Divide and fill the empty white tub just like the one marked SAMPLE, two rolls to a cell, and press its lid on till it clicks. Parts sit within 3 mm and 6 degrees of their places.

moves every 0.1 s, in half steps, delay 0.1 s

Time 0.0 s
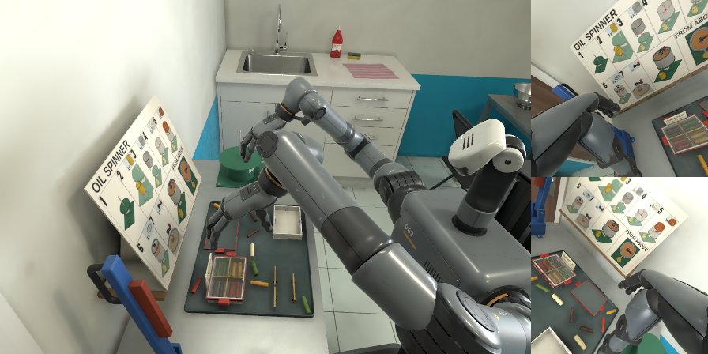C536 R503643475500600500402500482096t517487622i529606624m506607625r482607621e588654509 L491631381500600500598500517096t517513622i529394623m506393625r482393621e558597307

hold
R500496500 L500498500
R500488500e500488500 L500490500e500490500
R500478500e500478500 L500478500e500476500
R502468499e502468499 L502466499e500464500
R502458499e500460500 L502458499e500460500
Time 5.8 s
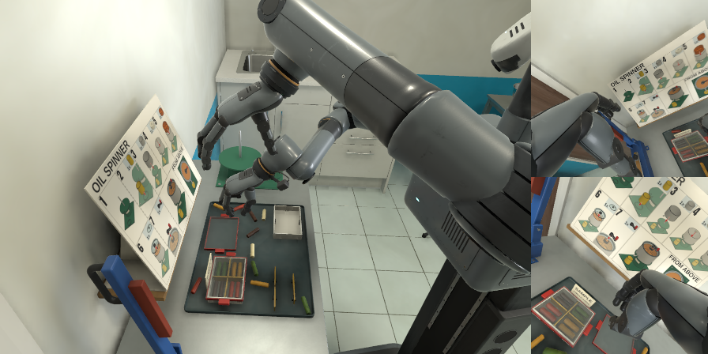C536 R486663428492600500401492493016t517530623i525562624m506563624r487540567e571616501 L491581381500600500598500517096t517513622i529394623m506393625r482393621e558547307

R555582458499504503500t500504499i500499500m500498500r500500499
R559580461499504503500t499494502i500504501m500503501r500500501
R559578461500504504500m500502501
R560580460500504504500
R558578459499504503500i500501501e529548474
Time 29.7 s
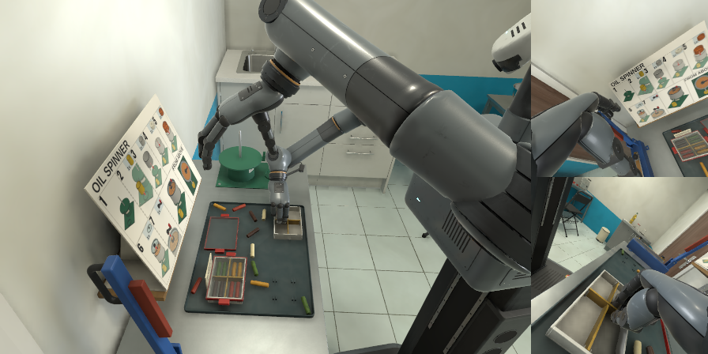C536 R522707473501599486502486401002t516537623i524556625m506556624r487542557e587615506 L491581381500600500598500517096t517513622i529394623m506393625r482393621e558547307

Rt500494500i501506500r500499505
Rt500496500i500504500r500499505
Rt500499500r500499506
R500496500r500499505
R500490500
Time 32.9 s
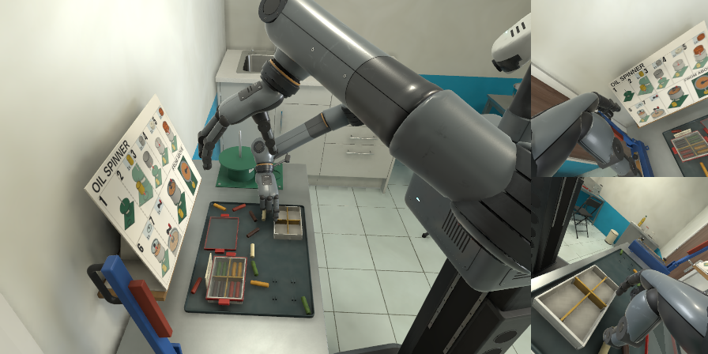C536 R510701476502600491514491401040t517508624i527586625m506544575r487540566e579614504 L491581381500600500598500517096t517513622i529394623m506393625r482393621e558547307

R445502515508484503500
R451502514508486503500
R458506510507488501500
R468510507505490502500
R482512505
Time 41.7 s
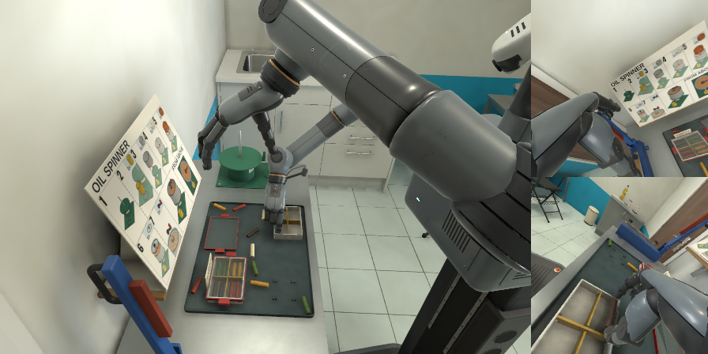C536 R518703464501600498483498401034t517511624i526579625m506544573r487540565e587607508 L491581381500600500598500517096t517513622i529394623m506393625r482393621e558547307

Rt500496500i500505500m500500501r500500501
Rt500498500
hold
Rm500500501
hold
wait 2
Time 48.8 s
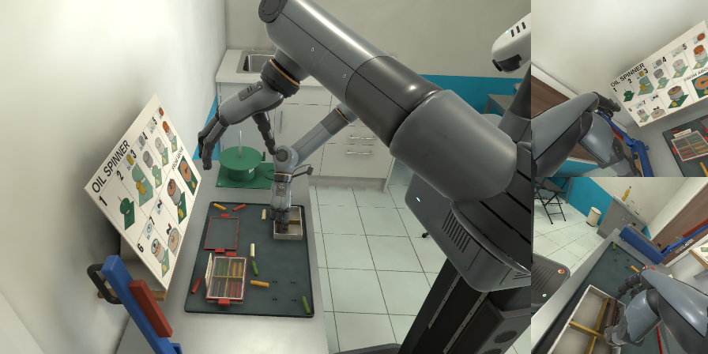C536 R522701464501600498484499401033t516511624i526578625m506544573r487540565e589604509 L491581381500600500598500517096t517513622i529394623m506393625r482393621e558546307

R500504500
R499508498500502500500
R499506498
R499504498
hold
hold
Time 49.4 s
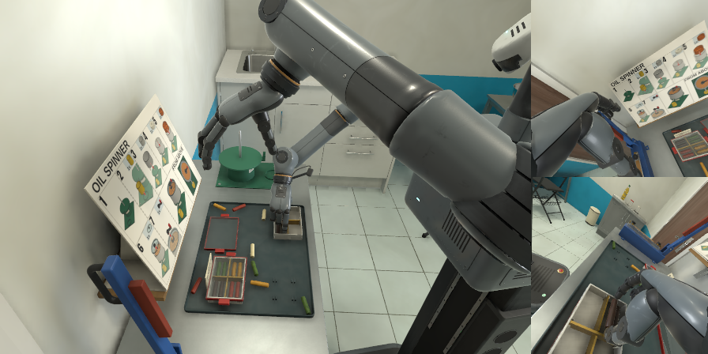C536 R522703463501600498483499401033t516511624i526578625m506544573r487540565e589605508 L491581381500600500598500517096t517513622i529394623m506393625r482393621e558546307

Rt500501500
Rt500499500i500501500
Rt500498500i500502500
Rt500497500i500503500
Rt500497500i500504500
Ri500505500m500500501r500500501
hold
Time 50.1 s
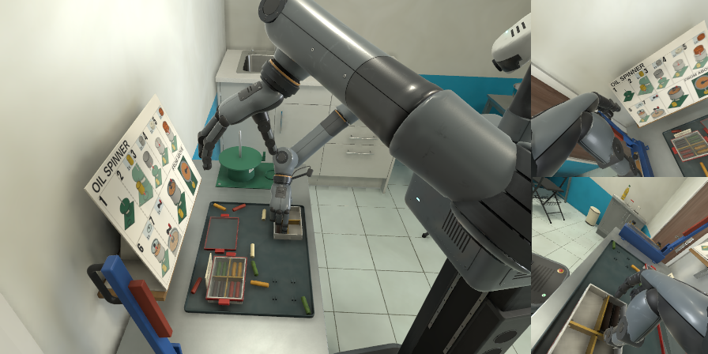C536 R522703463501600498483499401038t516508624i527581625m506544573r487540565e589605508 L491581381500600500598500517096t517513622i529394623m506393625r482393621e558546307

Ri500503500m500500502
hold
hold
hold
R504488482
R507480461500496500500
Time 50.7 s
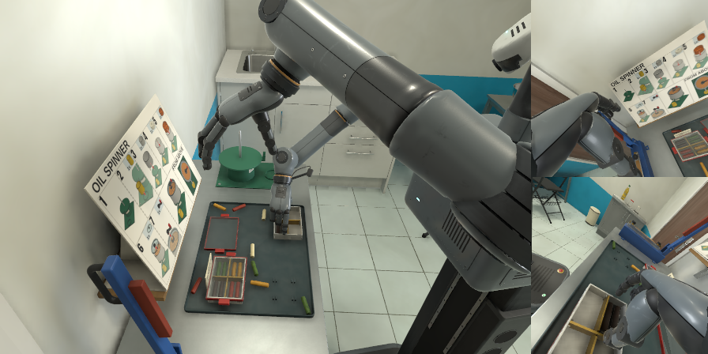C536 R522702462501600498483499401040t516507624i527585625m506544575r487540566e589605508 L491581381500600500598500517096t517513622i529394623m506393625r482393621e558546307

R512486431501492502500
R515496407501490502500
R519502396500490500500
R518502394499490498500
R518502394497490499500
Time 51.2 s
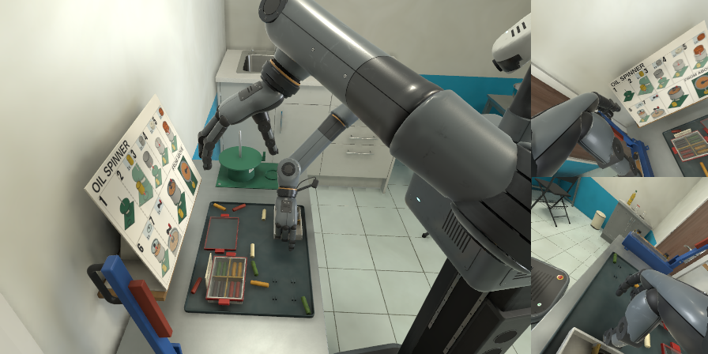C536 R526701441501600499491499400040t516507624i527585625m506544575r487540566e585606507 L491581380500600500598500517096t517513622i529394623m506393625r482393621e558546307

R519500393498488501500e466544482
R519500393500488500500
R519502393500490500500
R519502393498490501500
R519502396498488501500
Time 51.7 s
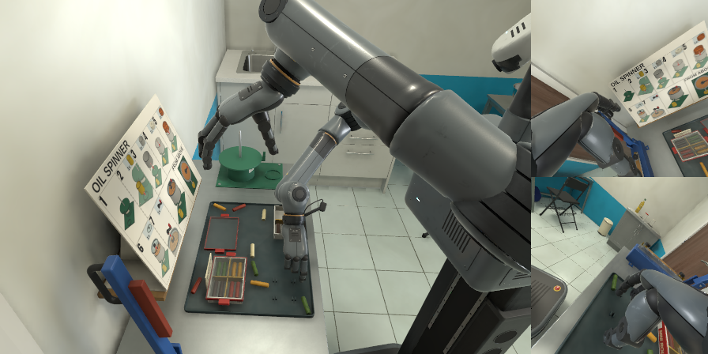C536 R531702409501600499502499400040t516507624i527585625m506544575r487540566e571620500 L491581381500600500598500517096t517513622i529394623m506393625r482393621e558547307

R516500404500490500500
R515502416500492500500
R510510441500494500500
R505518470
R503514487498498501500
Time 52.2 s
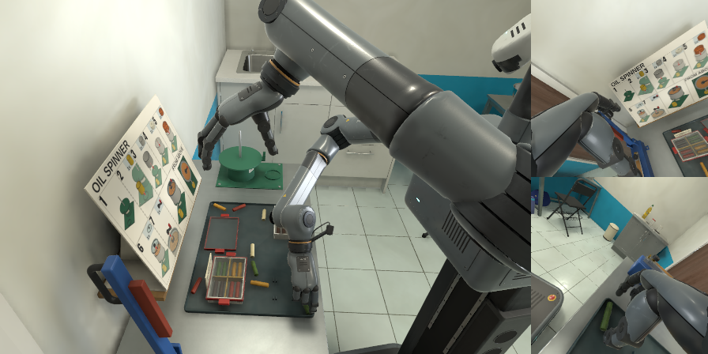C536 R534704391501600499509499400040t516507624i527585625m506544575r487540566e562629490 L491581380500600500598500517096t517513622i529394623m506393625r482393621e558547307

R502508495
hold
hold
hold
R500500500
hold
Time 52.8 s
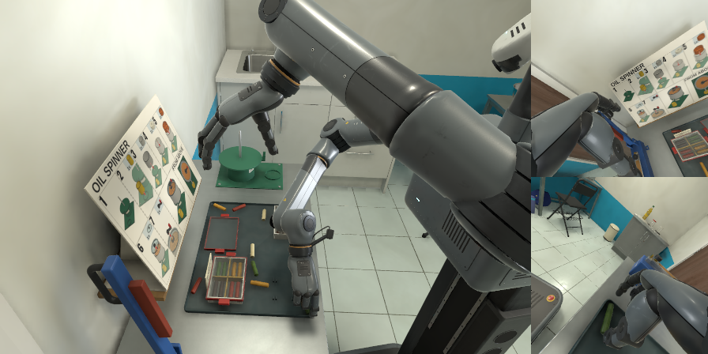C536 R534706389500600499509499400040t516507624i527585625m506544575r487540566e562631489 L491581380500600500598500517096t517513622i529394623m506393625r482393621e558547307

hold
R500506500501500497500
R500514500
R500514500
R500512500
R500508500
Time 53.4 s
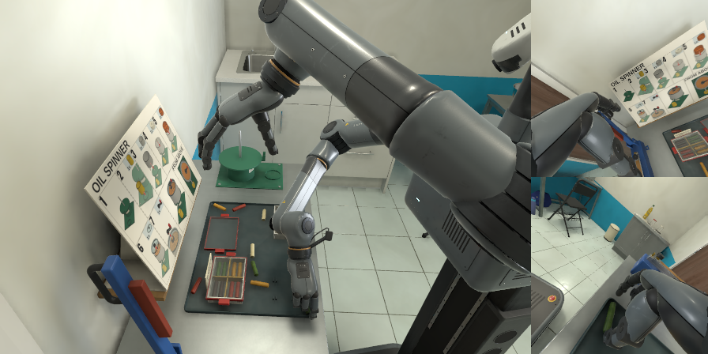C536 R534708390502600499509499400040t516507624i527585625m506544575r487540566e562632488 L491581380500600500598500517096t517513622i529394623m506393625r482393621e558547307

R500506500
Rt501500500
hold
Rt501502500i500496500
Rt500504500i499494500
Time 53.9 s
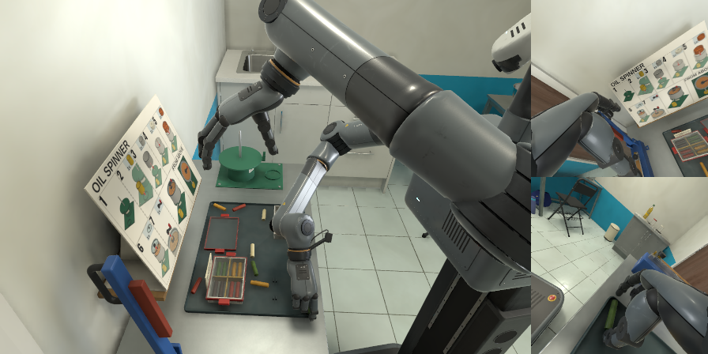C536 R534709390502600499509499400041t517507624i527585625m506544575r487540566e562633488 L491581381500600500598500517096t517513622i529394623m506393625r482393621e558547307

hold
Rt500498500i500495500
Ri500495500
Rt500499500i500499500
Rt500501500m500500499r500500499
Rt500502500
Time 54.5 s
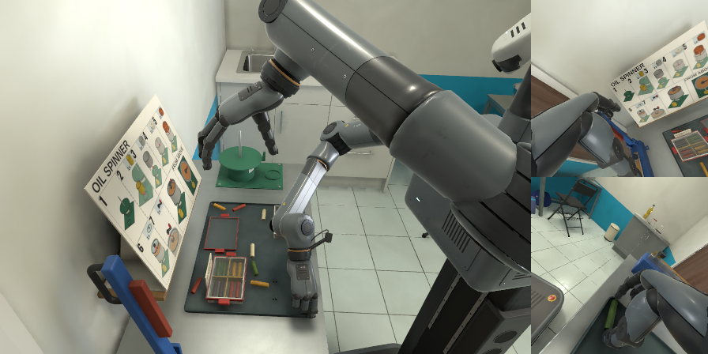C536 R534709389502600499509499400037t517508624i526578625m506544575r487540566e562633488 L491581380500600500598500517096t517513622i529394623m506393625r482393621e558547307

Ri500499500m500500498
Ri500499500m500500499
hold
Rt500502500
hold
hold
Ri500499500
hold
Rr500500499
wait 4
Ri500502500r500500501
Rt499500500i501504500m500500501r500500502
Ri501505500m500500502
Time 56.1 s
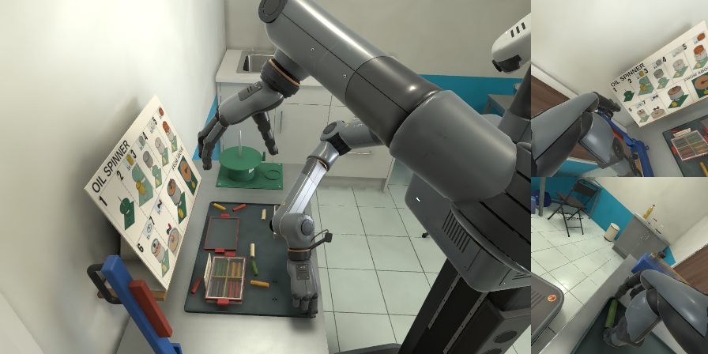C536 R534709390502600499509499400035t517509624i526579625m506544573r487540565e562633488 L491581381500600500598500517096t517513622i529394623m506393625r482393621e558547307

hold
hold
R500500500
R500502500t501500500
Ri500495500
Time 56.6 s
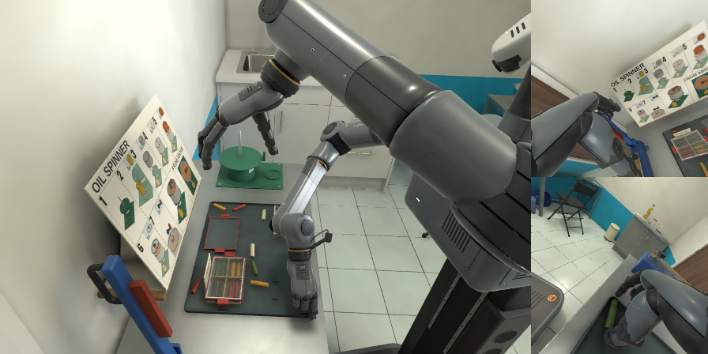C536 R534709390502600499509499400038t516509624i527583625m506544575r487540566e562633488 L491581381500600500598500517096t517513622i529394623m506393625r482393621e558547307

R500502500
Ri499495500
Rt500501500i500499500m500500499
Rr500500499
Rm500500498
hold
Rr500500499
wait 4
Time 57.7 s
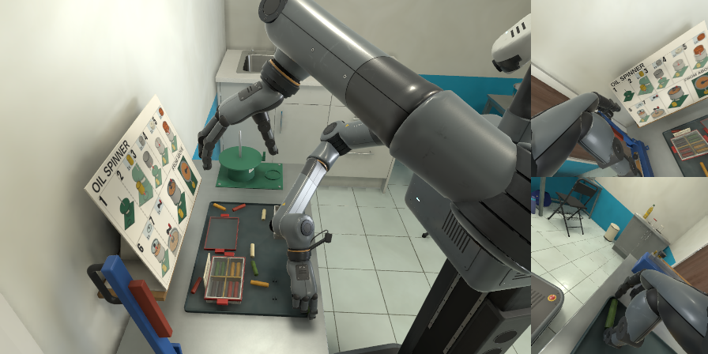C536 R534710390502600499509499400036t517509624i527580625m506544573r487540565e562633488 L491581381500600500598500517096t517513622i529394623m506393625r482393621e558547307

hold
hold
hold
hold
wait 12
Rt500501500
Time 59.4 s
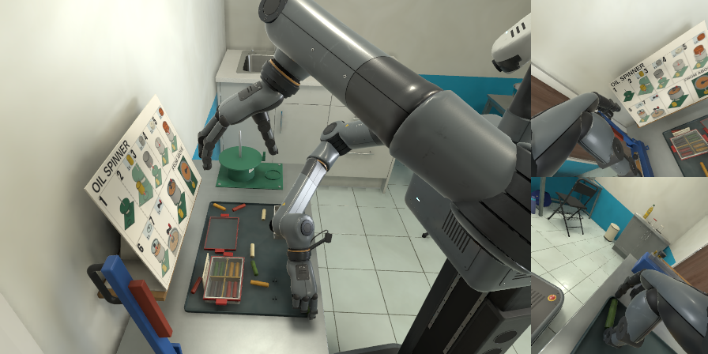C536 R534710390502600499509499400036t517509624i527580625m506544573r487540565e562633488 L491581381500600500598500517096t517513622i529394623m506393625r482393621e558547307

hold
hold
Ri500499500
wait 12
Rt499501500
hold
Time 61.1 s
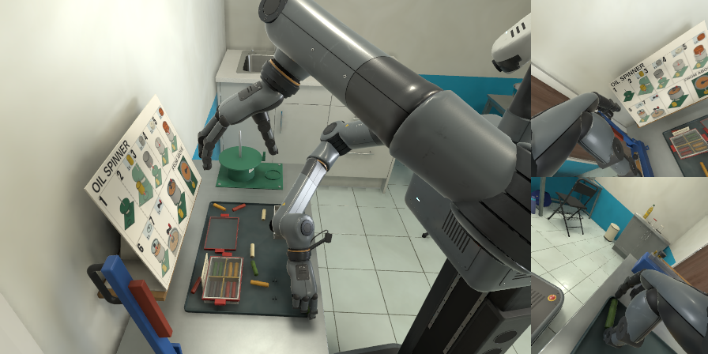C536 R534710390502600499509499400036t517509624i527580625m506544573r487540565e562633488 L491581381500600500598500517096t517513622i529394623m506393625r482393621e558547307

hold
Rt500501500
Rt501501500
hold
hold
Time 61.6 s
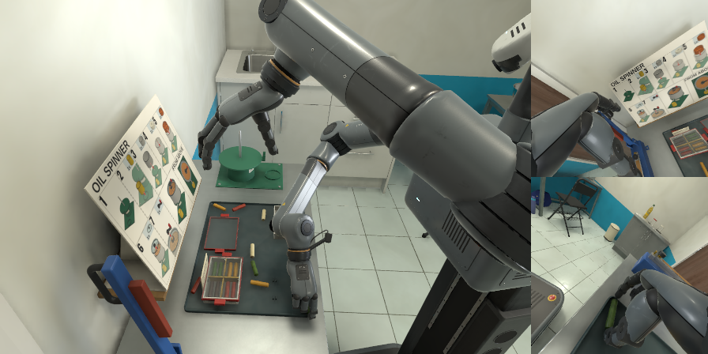C536 R534710390502600499509499400036t517509624i527580625m506544573r487540565e562633488 L491581381500600500598500517096t517513622i529394623m506393625r482393621e558547307

Rt500501500
hold
hold
hold
hold
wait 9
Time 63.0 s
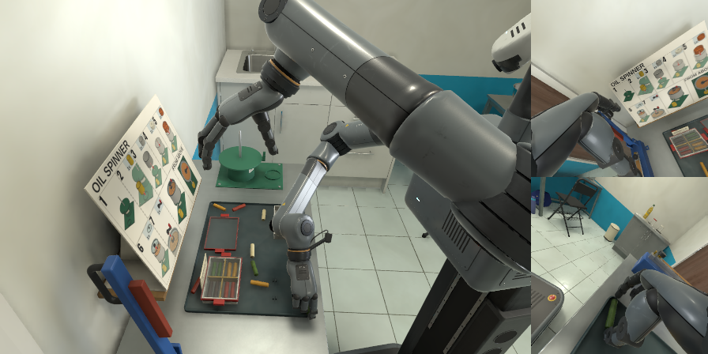C536 R534710390502600499509499400036t517510624i527580625m506544573r487540565e562633488 L491581381500600500598500517096t517513622i529394623m506393625r482393621e558547307

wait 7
Rt500501500
Rt500499500i500501500
R500502500
Rt500501500i500499500m500500501r500500501
Rt500502500i500498500
hold
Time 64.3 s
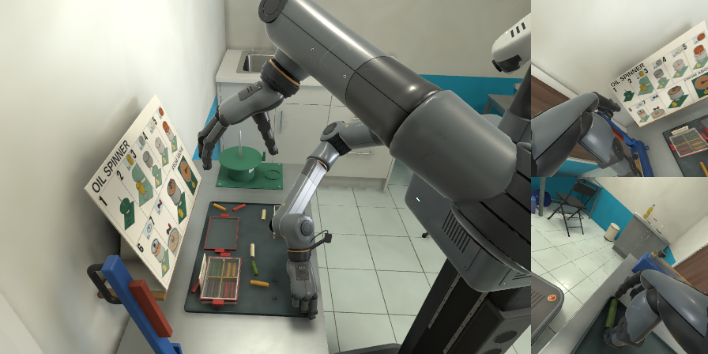C536 R534710390502600499509499400036t517509624i527580625m506544574r487540566e562633487 L491581381500600500598500517096t517513622i529394623m506393625r482393621e558547307

Rm500500499r500500499
Rr500500499
hold
hold
hold
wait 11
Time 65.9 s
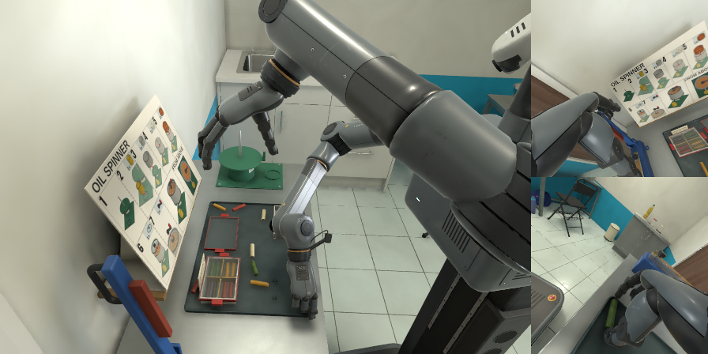C536 R534710390502600499509499400036t517510624i527580625m506544573r487540565e562633488 L491581381500600500598500517096t517513622i529394623m506393625r482393621e558547307

hold
hold
hold
hold
hold
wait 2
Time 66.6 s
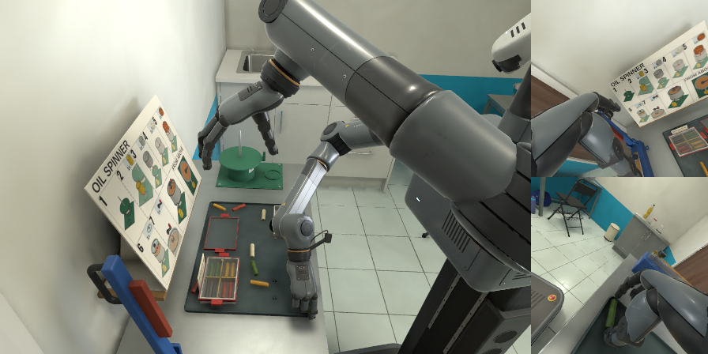C536 R534710390502600499509499400036t517510624i527580625m506544573r487540565e562633488 L491581381500600500598500517096t517513622i529394623m506393625r482393621e558547307

hold
hold
hold
hold
hold
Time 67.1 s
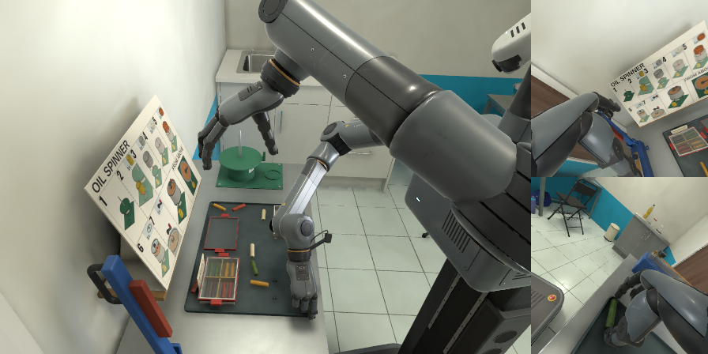C536 R534710390502600499509499400036t517510624i527580625m506544573r487540565e562633488 L491581381500600500598500517096t517513622i529394623m506393625r482393621e558547307

hold
hold
hold
hold
hold
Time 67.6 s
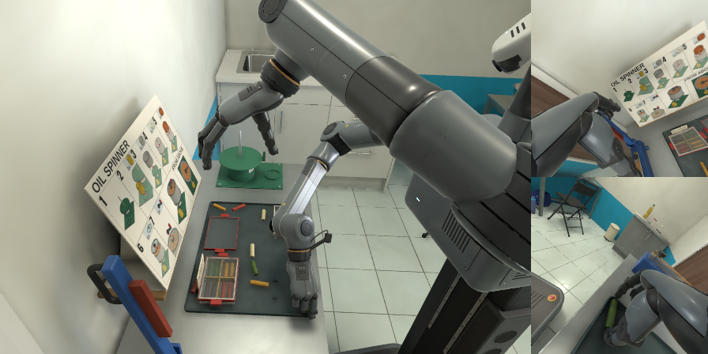C536 R534710390502600499509499400036t517510624i527580625m506544573r487540565e562633488 L491581381500600500598500517096t517513622i529394623m506393625r482393621e558547307

hold
hold
hold
hold
hold
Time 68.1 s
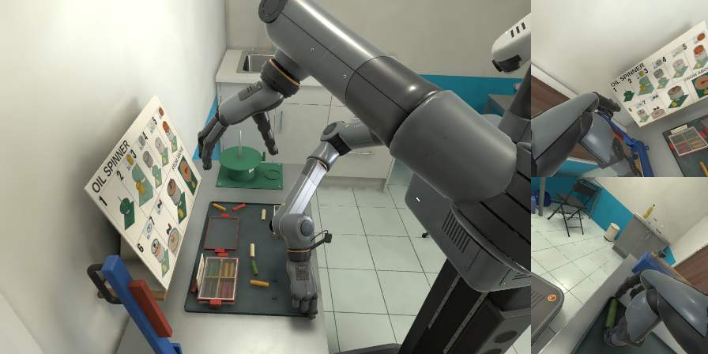C536 R534710390502600499509499400036t517510624i527580625m506544573r487540565e562633487 L491581381500600500598500517096t517513622i529394623m506393625r482393621e558547307

hold
hold
hold
hold
hold
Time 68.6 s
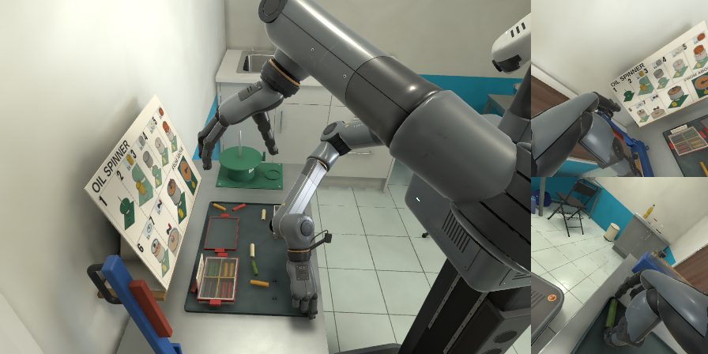C536 R534710390502600499509499400036t517510624i527580625m506544573r487540565e562633487 L491581381500600500598500517096t517513622i529394623m506393625r482393621e558547307

hold
hold
hold
hold
hold
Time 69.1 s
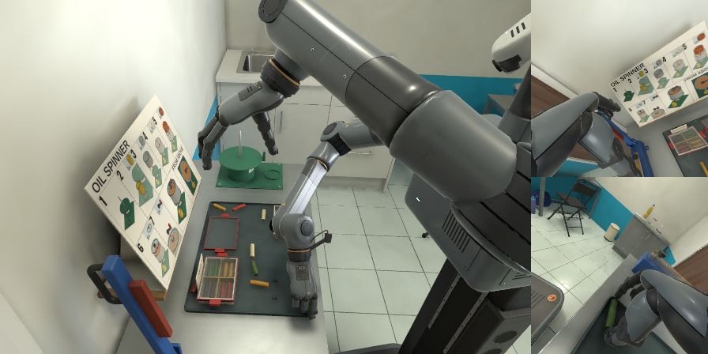C536 R534710390502600499509499400036t517510624i527580625m506544573r487540565e562633487 L491581381500600500598500517096t517513622i529394623m506393625r482393621e558547307

hold
hold
hold
hold
hold
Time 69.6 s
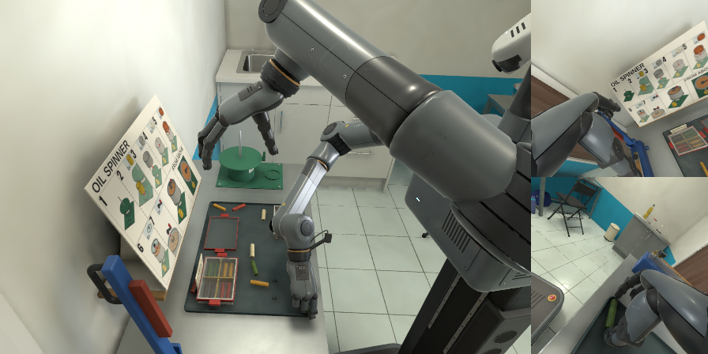C536 R534710390502600499509499400036t517510624i527580625m506544573r487540565e562633487 L491581381500600500598500517096t517513622i529394623m506393625r482393621e558547307

hold
hold
hold
R499488507
R497478520
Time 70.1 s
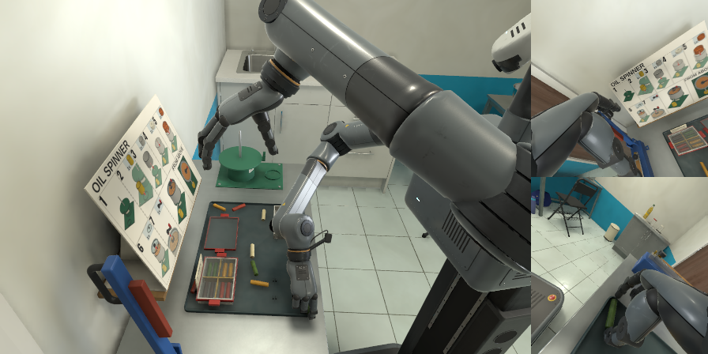C536 R534710390502600499509499400035t517510624i527580625m506544573r487540565e562633487 L491581381500600500598500517096t517513622i529394623m506393625r482393621e558547307

R492478551500504500500i500499500
R486482582500508500500t500501500i500499500
R484488600500508500500t500502500i500498500m500500502r500500502
R482490606498508501500t500505500i500495500
R481490608500510500500
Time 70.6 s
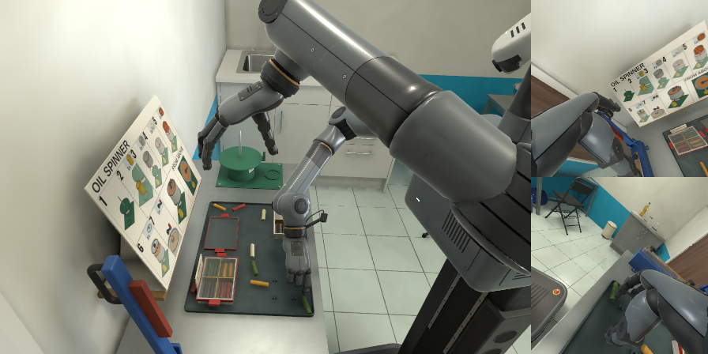C536 R531704411501600498504498400031t517513624i526577625m506544574r487540566e572621500 L491581381500600500598500517096t517513622i529394623m506393625r482393621e558547307

R479490608500510500500t500505500i500495500
R481490607500508500500t500504500i500496500
R481490607500508500500t500504500i500496500
R481488607502508499500t500504500i500496500
R481490607502508499500t500504500i500496500
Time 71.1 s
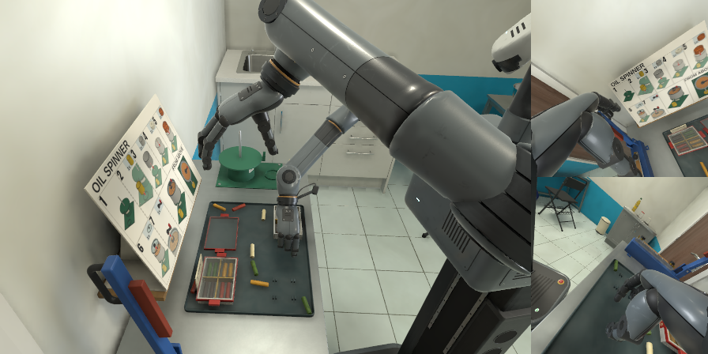C536 R525701440501600498496498400021t517519624i526570625m506544575r487540567e583608507 L491581381500600500598500517096t517513622i529394623m506393625r482393621e558547307

R482490606500508500500t500504500i500496500
R482490606501510502500t500504500i500496500
R481490607501510502500t500504500i500496500e523480506
R481490604502508499500t500505500i500496500e515490503
R484496596502508499500t500505500i500496500
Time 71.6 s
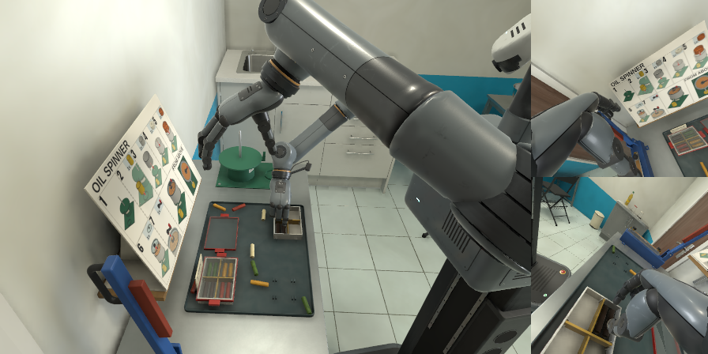C536 R521697469501600498487498401012t517525624i525564625m506544575r487540567e589601509 L491581380500600500598500517096t517513622i529394623m506393625r482393621e558547307

R485504584500506500500t500505500i500495500
R491518552500504500500t500504500i500495500
R497526520t500505500i500495500
R499522503t500505500i500495500
R500512500t500505500i500495500
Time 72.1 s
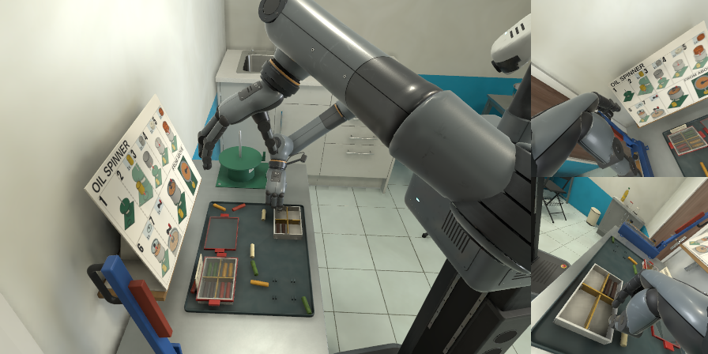C536 R519701482501600497484498401003t517531624i524557625m506544575r487540567e589605509 L491581381500600500598500517096t517513622i529394623m506393625r482393621e558547307

Rt500505500i500495500
Rt500505500i500495500
Rt500505500
Rt500505500
Rt500502499i500497499
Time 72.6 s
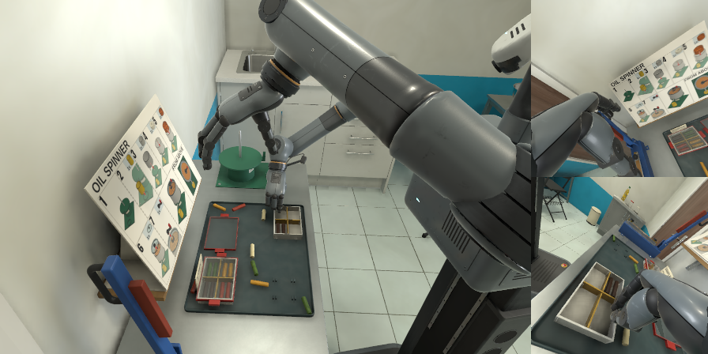C536 R518702482501600498484498401000t517538624i524552625m506544575r487540567e589606508 L491581381500600500598500517096t517513622i529394623m506393625r482393621e558547307

Rt500502499m500500499r500500499
hold
hold
R489478501m500500499r500500499
R475456504
R456444507
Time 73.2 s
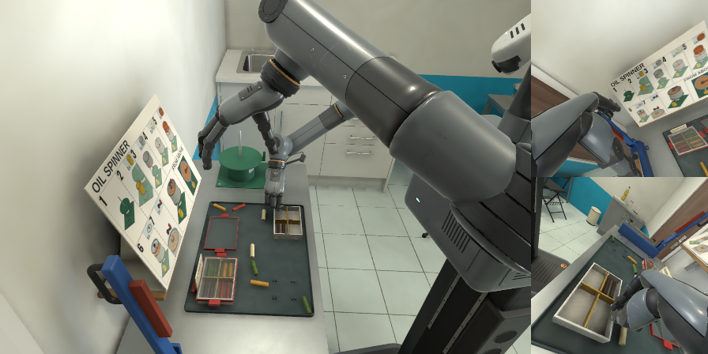C536 R517699482500600498484498401000t517539624i524551625m506544574r487540565e589605508 L491581381500600500598500517096t517513622i529394623m506393625r482393621e558547307

R444444509
R450456508
R467472506
R484486504
R492492502
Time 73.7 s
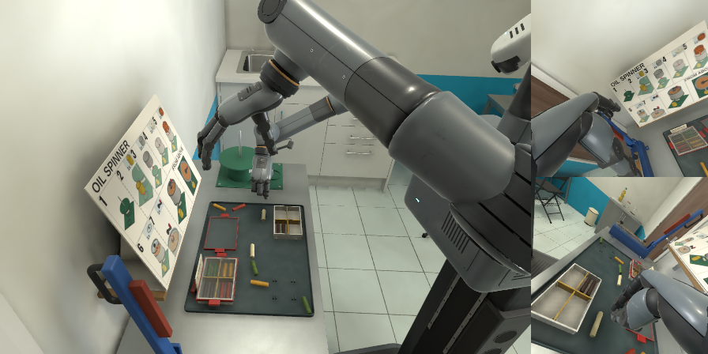C536 R505688484501600498484498401000t517539624i524551625m506544573r487540565e583603508 L491581381500600500598500517096t517513622i529394623m506393625r482393621e558547307

R497496499
hold
hold
hold
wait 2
R509504478500498500500t500499500i500501500
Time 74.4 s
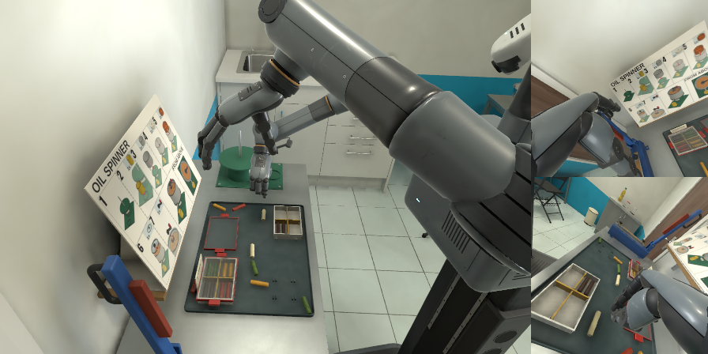C536 R505687484501600498484498401000t517539624i524551625m506544573r487540565e582603507 L491581381500600500598500517096t517513622i529394623m506393625r482393621e558547307

R517508451500496500500t500487501i501515502m500500501
R525512426500494500500t500474501i502527502r500500501
R529516411500492500500t500472500i503529500m500500502r500500502
R530518401500490500500t500480499i502521498m500500501
R532516400500490500500
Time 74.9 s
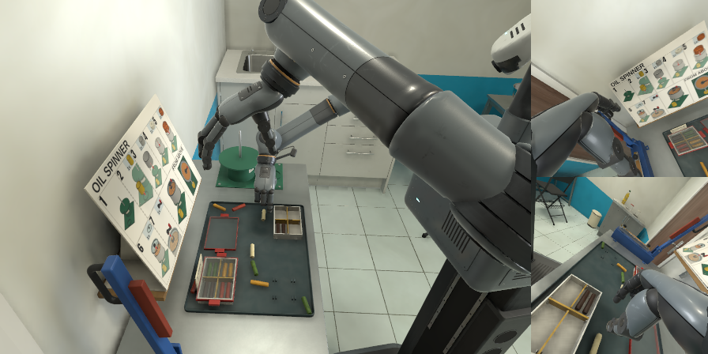C536 R510690469501600498488498401025t517517625i526574627m506544574r487540566e583602508 L491581381500600500598500517096t517513622i529394623m506393625r482393621e558547307

R533516402500492500500
R531516403498492501500
R532518400498490501500
R532516400500490500500
R532516400500490500500
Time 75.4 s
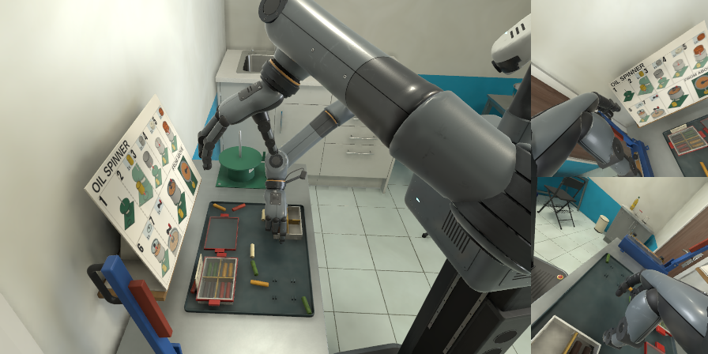C536 R519696440501600499498499400040t517507624i527585625m506544575r487540567e578608506 L491581381500600500598500517096t517513622i529394623m506393625r482393621e558547307

R531516403498490501500
R533518402497492499500
R533516402499492498500
R532516400500490500500e467552465
R531516403500490500500
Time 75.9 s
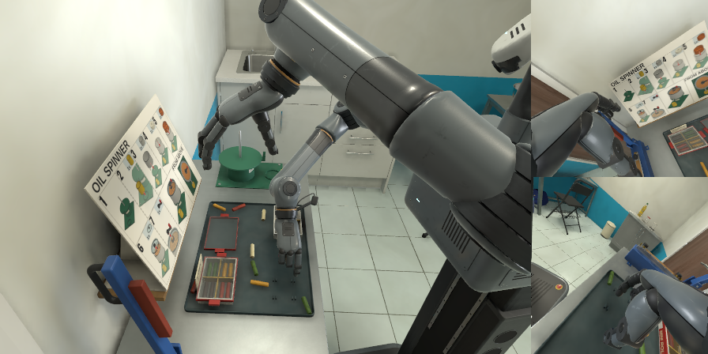C536 R527700413501600499507499400040t517507624i527585625m506544575r487540567e569620499 L491581381500600500598500517096t517513622i529394623m506393625r482393621e558547307

R529516408500492500500
R527514421500492500500
R519510441498494501500
R512506462
R508502480500498500500
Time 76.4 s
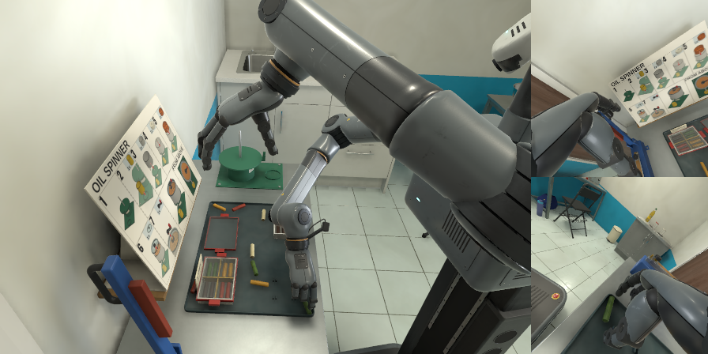C536 R534704393501600499513499401040t517507624i527585625m506544575r487540567e563629491 L491581380500600500598500517096t517513622i529394623m506393625r482393621e558546307

R506502490
hold
R499500498
hold
hold
hold
